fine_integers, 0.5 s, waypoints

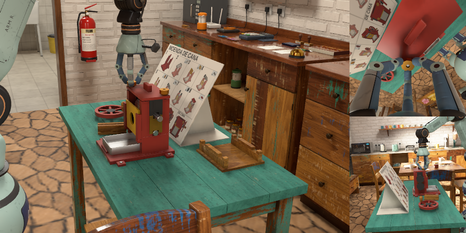R 404 204 211, 0 0 -100, -99 -14 0, 23, tips 0 -20 146, 17 10 146, -17 10 146. Base. Camera 27 -997 540, 38 86 -34, 92 -40 2
40404,20432,21108,-23671,20612,0,2293,0,-1980,14629,1688,960,14647,-1651,976,14573,0,0,0

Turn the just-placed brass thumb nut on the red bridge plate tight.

40398,20423,21198,-13066,28538,-30,804,0,30,13630,-811,-441,13050,548,-323,13177,6,2,0
